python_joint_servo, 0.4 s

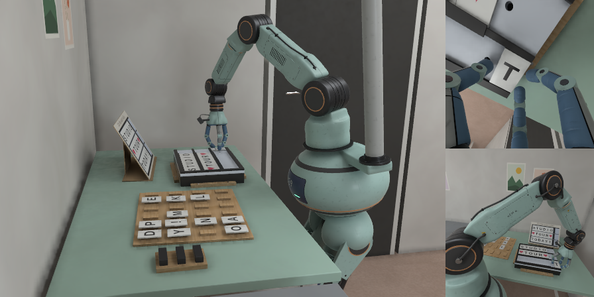R joints 62 46 90 13 48 21, 246 -466 63, 0 12 -99, -4 -99 -12, 42, tips 0 -49 146, 16 9 146, -16 9 147. Torso joints 290. Base. Camera 612 1329 541, -20 -94 -26, -98 21 0
arm.servo_j([1.076, 0.810, 1.565, 0.224, 0.830, 0.367])
arm.gripper.move(0.042)
arm.move_thumb(0.000, -0.049, 0.146)
arm.move_index(0.016, 0.009, 0.146)
arm.move_middle(-0.016, 0.009, 0.147)
torso.move(0.290)
base.move(0.000, 0.000, 0.000)

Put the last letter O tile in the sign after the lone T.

arm.servo_j([1.051, 0.750, 1.676, 0.247, 0.781, 0.358])
arm.move_index(0.016, 0.009, 0.147)
arm.move_middle(-0.016, 0.010, 0.147)
